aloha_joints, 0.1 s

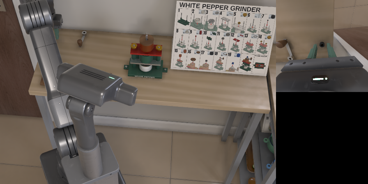R joints 3 62 51 0 67 26, 728 -98 29, 0 0 -100, 49 87 0, 33. Torso joints 467. Base. Camera -630 86 1372, 54 -25 -80, -41 -91 1
[0.050, 1.089, 0.885, 0.001, 1.164, 0.461, 0.30, 0.467, 0.000, 0.000, 0.000]

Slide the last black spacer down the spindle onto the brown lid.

[0.050, 1.105, 0.889, 0.001, 1.144, 0.462, 0.30, 0.467, 0.000, 0.000, 0.000]
